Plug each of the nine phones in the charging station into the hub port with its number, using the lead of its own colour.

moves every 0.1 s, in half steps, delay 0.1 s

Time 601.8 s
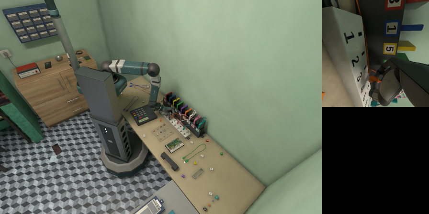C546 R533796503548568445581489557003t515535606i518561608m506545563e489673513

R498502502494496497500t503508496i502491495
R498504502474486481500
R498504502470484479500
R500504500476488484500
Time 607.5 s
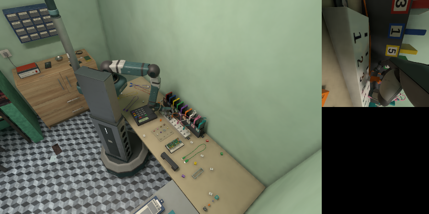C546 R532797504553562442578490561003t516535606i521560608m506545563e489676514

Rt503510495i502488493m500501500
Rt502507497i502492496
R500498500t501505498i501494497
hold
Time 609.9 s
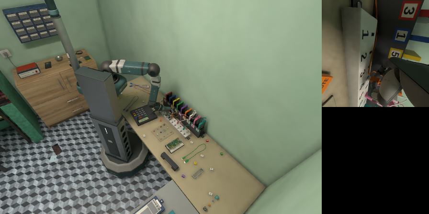C546 R532796504556555438572503569004t517534606i518560608m506545563e489675515

R500504500
R500504500500500498500
hold
R500504500t501507497i501493496
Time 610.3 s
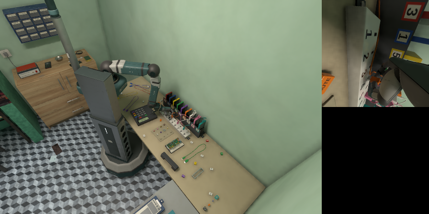C546 R532797504557553438572503569004t517534606i518560608m506545563e489676515

Rt502508497i502492496
R500504500t502509496i502491495
Rt502510496i502490495
Rt502511495i502489494
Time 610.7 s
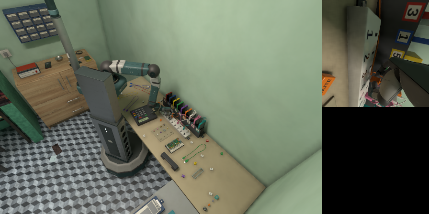C546 R532797504558553438572503569004t517534606i518560608m506545563e489676515

Ri502488494
R500502500502500502500t503512494
R498502498507504507500t503513494i502487493
R498502498514508515500
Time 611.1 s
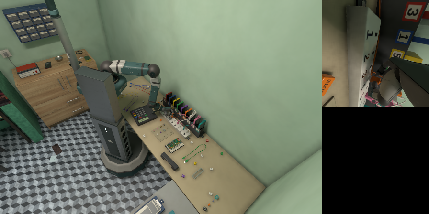C546 R532797504557554438572503569004t516534606i519560608m506545563e489676515

R498502498518510516500
R500502496516510514500
R502502496511508511500
R504502498507506507500
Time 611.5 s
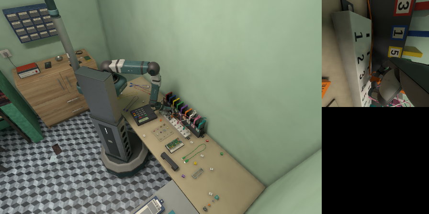C546 R532797504547566441576503565004t517534606i519561608m506545563e489671514

R502502500500500500500
R500504504491492491500
R498504504485490488500
R496504502485490488500
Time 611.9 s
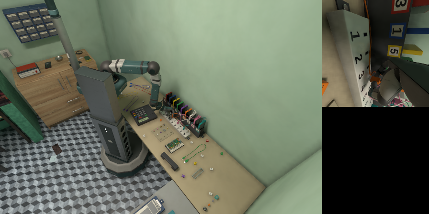C546 R532798504547565441576503565004t517534606i519560608m506545563e489671514

R496504500493496495500
R498504498502502502500
R500504496
R502504498
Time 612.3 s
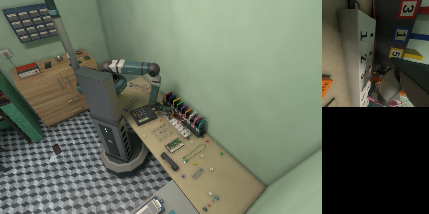C546 R532797504552560440574503567004t517534606i519561608m506545563e489673514

R502504498500500502500
hold
hold
Rt503516492i503484491
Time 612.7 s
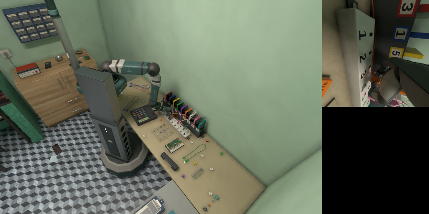C546 R532798504551561440575503567004t517534606i519561608m506545563e489673514

R500504500498500498500t504523486i504478485m500499501
R502504500493496493500t504524484i505477484
R502506500489494489500
R502506498496498498500i505477484m500500499
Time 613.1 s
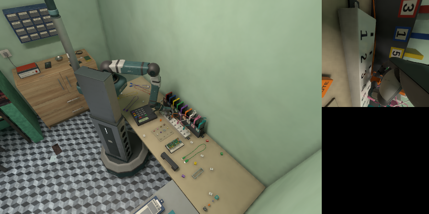C546 R532798504553559439574503567003t517535606i518561608m506545563e489674514

R500506496509506509500
R500506496518512516500
R498508498520512516500
R496508500504502504500
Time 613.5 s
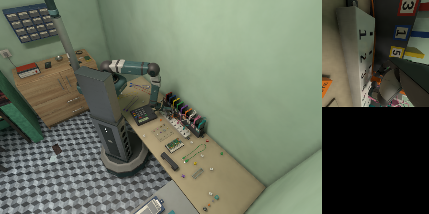C546 R533798504549564440576503565003t517535606i518561608m506545562e489672514

R494510503487492491500
R496510502485490490500
R498510500489494491500
R498508498493496495500
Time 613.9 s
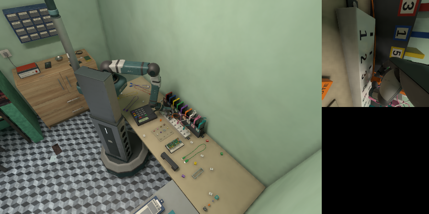C546 R533798504552561440575503567003t516535606i518561609m506545562e489674514

R498508498
hold
hold
R498508498510506503500
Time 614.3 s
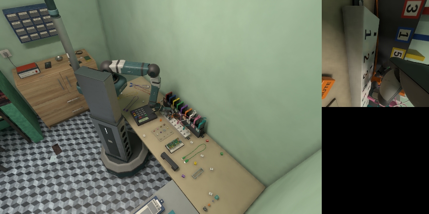C546 R533798504554557439574503568003t516535606i518561609m506545562e489676514

R498508496519512504500
R498510496519512508500
R498510496513510509500
R496510498500500500500
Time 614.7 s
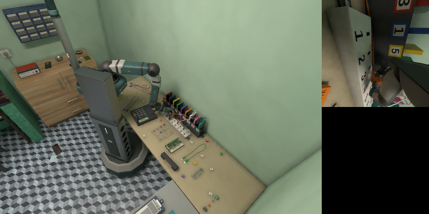C546 R533799504548566442578498562002t515536605i518561609m506545562e489674514

R496510500487492489500
R494510503485490490500
R494510503489494493500
R496510500502502504500
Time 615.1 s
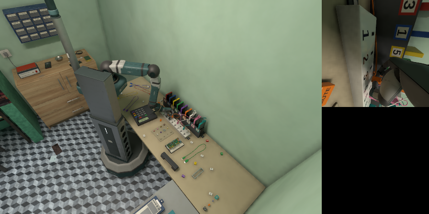C546 R533799504554559440576497565002t515536605i518561609m506545562e489676514

R496510500514508515500
Rt507522486i506476483
R496512500498500502500
R496512500496498498500
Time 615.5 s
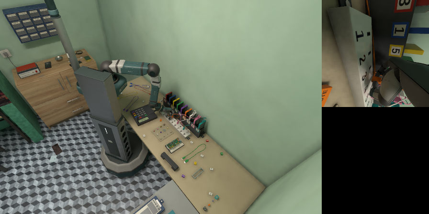C546 R533799503549565442578498563002t515536605i518561609m506545562e489674514

hold
hold
R494512501496498498500
R492512503494496497500
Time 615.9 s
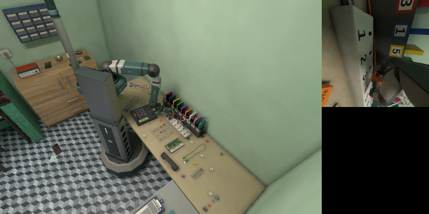C546 R533799503550563441577497563002t515536605i518561609m506545562e489675514

R490512503494496499500
R490510501496498498500
R490510501496498498500
R492510503496496496500
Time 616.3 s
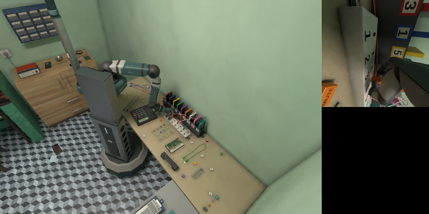C546 R532799504553560440576497565002t517536605i518561609m506545562e489677514

R492510503502500504500
R494510503509504511500t504523485i506475482
R494510501507504509500
hold
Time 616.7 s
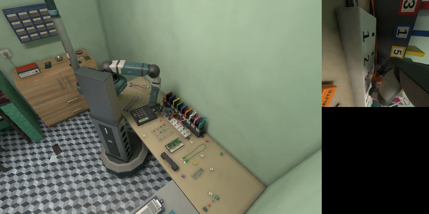C546 R532800504551563441577497564002t516536605i518561609m506545562e489676514

hold
R496502500
R500494498
hold
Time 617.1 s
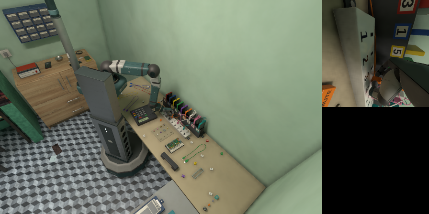C546 R532800504550564441577498563002t517536606i518561609m506545562e489675514

R500496500
hold
hold
hold
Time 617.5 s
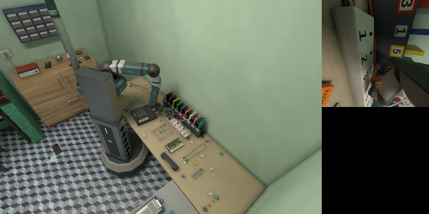C546 R532799503550564441577498563002t518536606i518561609m506545562e489675514

R500498500t503523485i505476483
Rt501512494i502487493
Rt500499500i500499500
Rt500497500i500502500
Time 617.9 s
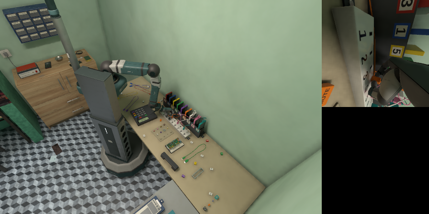C546 R532799503550564441577498563002t518535606i518561609m506545562e489675514

Rt500496500i500505500
Rt499494500i499506499m500499503
Rt500494501m500499506
Rt500497500i500501499
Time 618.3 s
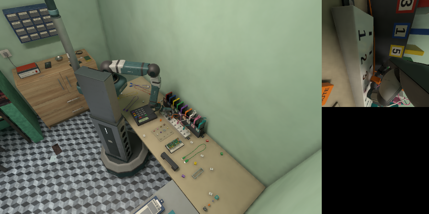C546 R532799503550564441577498563010t517530606i517566609m506544564e489675514

Rm500500506
Rm500500506
Ri500499500m500500505
R498498502m500500503
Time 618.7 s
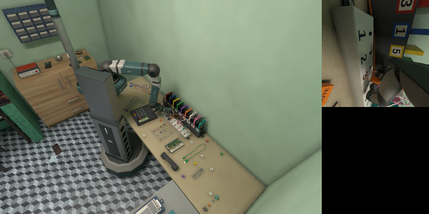C546 R532799503550564441577498563012t518528606i517566608m506543572e489675514

R496496504m500500502
R495490507
R489480507500498500500
R489476507
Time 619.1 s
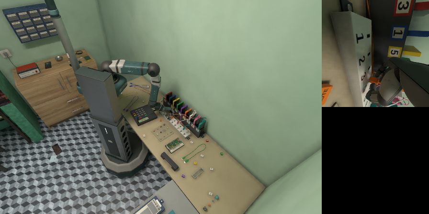C546 R531797504550564442577498564011t518528606i517566608m506543574e489674514

R491480507
R492490505
R496496500
hold
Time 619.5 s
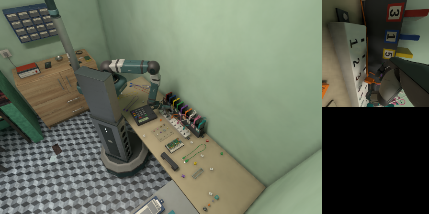C546 R529794506551564442576498564011t518528606i517566608m506543574e489670515

hold
R498496502t500499500i500501499
R491470509500498500500t500497500i500502499
R479442512i500502500
R456428503
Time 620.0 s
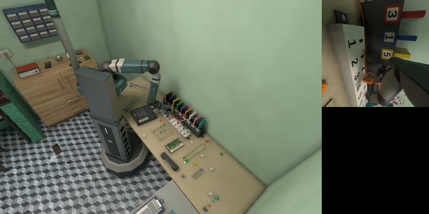C546 R529791506551564442576498565013t518527606i517567607m506543574e489667515

R434426489500504500500
R420436484504508502500
R413454491508510503500
R418488525521510508500
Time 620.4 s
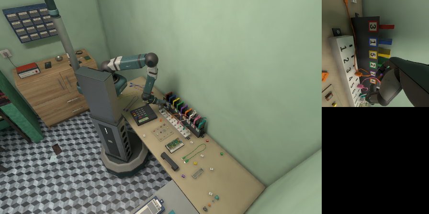C546 R516776506549565442578497563015t518525606i517568608m506543574e486653514

R430522560533508513500
R440542579542508518500
R449546586544512521500
R459548587545514523500
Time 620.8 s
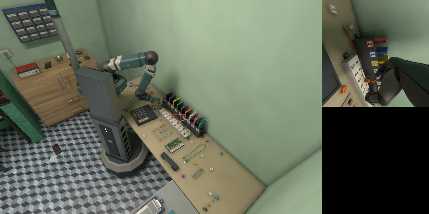C546 R500779517540580456582490556015t518525606i517568608m506543574e486653521

R469550590543516526500
R483550590541516528500
R495546589537518528500
R504540580529516525500
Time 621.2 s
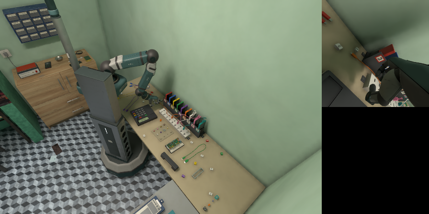C546 R492790537519596481590490543015t518525606i517568608m506543574e487658535

R511532569522514522500
R514522553516510516500
R512512537509506509500
R508506521504502504500
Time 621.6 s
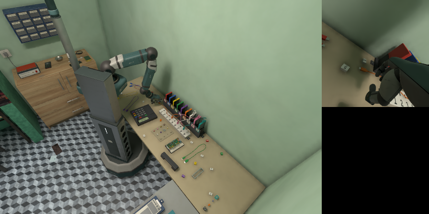C546 R494798552502600498595499532015t518525606i517568608m506543574e485659546

R505502510502502502500
hold
R500500502
hold
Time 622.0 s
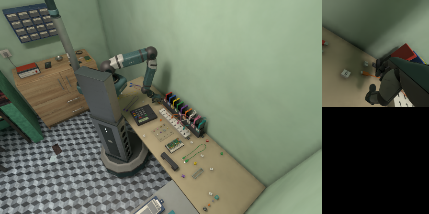C546 R495799555500600500595500530015t518525606i517568608m506543574e484659548

hold
hold
R514518517500496500500t499499500i499501500
R526536534500494500500
R525540532500494500500i500501500
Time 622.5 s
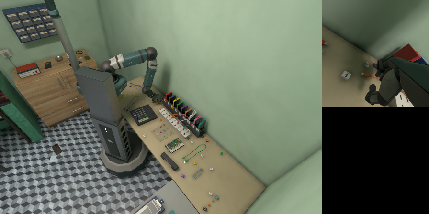C546 R497801557500600500595500532016t517525606i517568608m506543574e484661548

R518534522500496500500
R507530511
R502524504
R500514502
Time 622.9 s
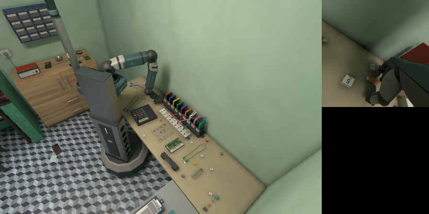C546 R500809561500600500594500534017t517525606i517569608m506543574e484668551

hold
hold
hold
R500504500t501505500i501495500
R500508500
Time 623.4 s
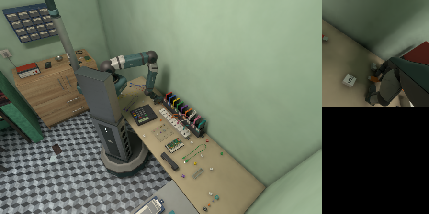C546 R500810562500600500594500534016t517525606i517569608m506543574e484670552

R500508500i500495500
Ri500496500
R498506498i500496501
Rt500497501i501496501
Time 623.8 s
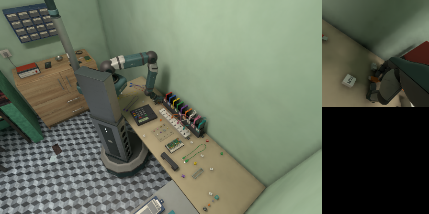C546 R500810562500600500594500534010t517529606i518564607m506543574e484670552

Ri500496501
Ri500496501
Ri500496501
Ri501496500
Ri501496500
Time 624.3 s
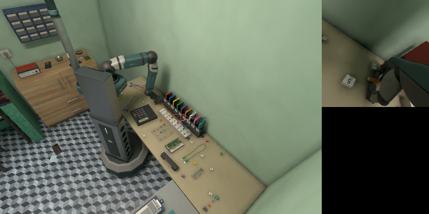C546 R501810562501600500594499534009t517527606i518559607m506543574e484670552

Ri500496500
Ri500496501
Rt500506498i500496498m500500499
Rt501513496i502491495m500500497
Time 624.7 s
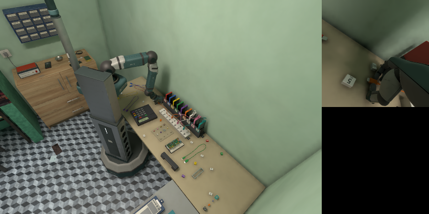C546 R501810562500600500594500534007t517527606i519555607m506543574e484670552

Rt502518492i503487491
Rt502514494m500500497
Rt501515493i502484490m500500497
Ri503484491m500500497
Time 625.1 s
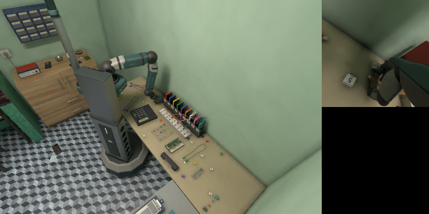C546 R500810562500600500594500534000t519534605i519555607m506543571e484670552

Rm500500497
hold
Rt500513493i503483489m500500497
hold
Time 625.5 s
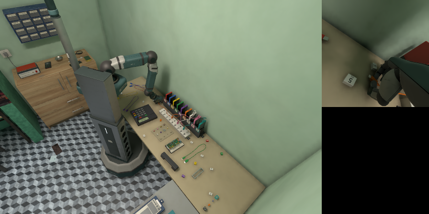C546 R500810562500600500594499534000t519534605i519555607m506543567e484670552

Rm500500497
R500508500504506502500
R498506500512518503500
R496506500521528506500i503483489m500501498
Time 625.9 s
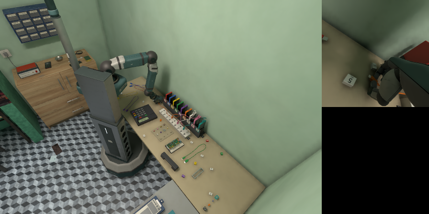C546 R500810562500600502595499533000t519534605i519555607m506543564e484671552

R494506499525534505500
R492504499527534505500
R492504501527534505500
R494504501528534503500t501512494i504482488m500501500
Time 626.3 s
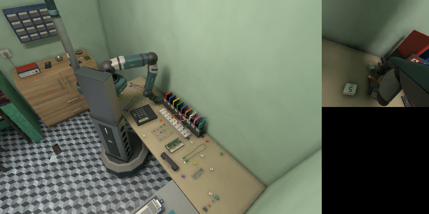C546 R499810562500598519599498510000t518535605i519555608m506544563e485673551

R494506503530532499500
R494506503530530497500
R496506504532530497500
R498506504534528494500
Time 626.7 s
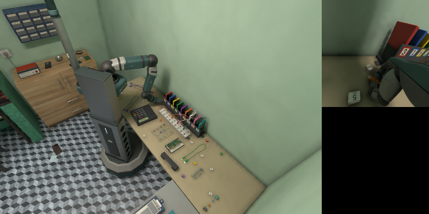C546 R498810564507592539599499486000t518534606i519554607m506545563e485678551

R499506506533526492500
R501506506535524490500
R501506506535522488500
R503504506531518489500
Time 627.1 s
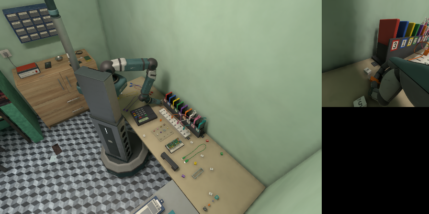C546 R499810565521579558594499467000t517534606i519554607m506545563e484686551

R502496504523512492500
R502488502514506495500
R500480500
R500482500
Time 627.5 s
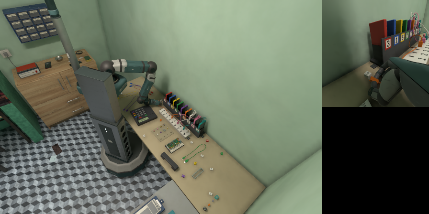C546 R500808567532566568591500458001t518534606i519554607m506545563e483692551

hold
hold
hold
hold
hold
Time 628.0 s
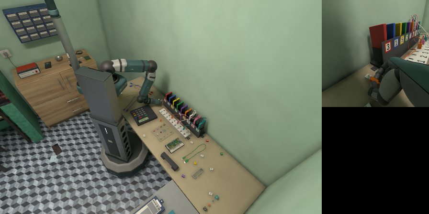C546 R500806567532566568591500458001t518534606i519554608m506545563e484691551

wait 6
Rt500513493i504483487
hold
hold
hold
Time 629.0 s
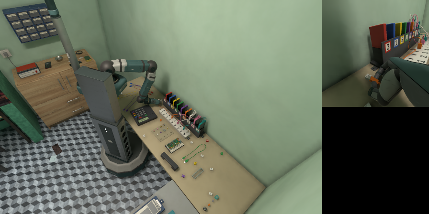C546 R500806567532566568591500458001t517534607i519554607m506545563e484691551

Rt502513492i504484490
hold
R500492498
R497468490500502500500
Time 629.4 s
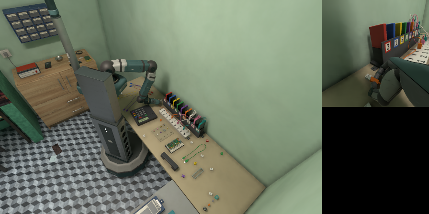C546 R500806567532566568591500458001t517534607i519554607m506545563e484691551

R494440483502504500500
R496414476502506500500
R497402472500508500500
R501398472500508500500
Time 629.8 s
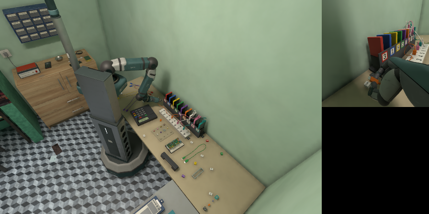C546 R499791562535566567589500454001t517534607i519554607m506545563e486674548

R505400471498506498500
R508414461483500494500
R513432452469494489500
R523450449458488486500
